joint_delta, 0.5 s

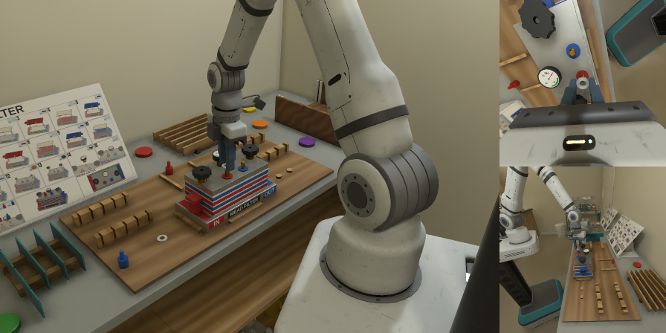R joints 36 32 116 1 32 90, 443 -278 163, 1 0 -100, -80 59 -1, 24. Torso joints 589. Base. Camera 55 580 703, 31 -81 -50, -93 -36 1

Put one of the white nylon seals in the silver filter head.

R500512495492499506477 B500500500
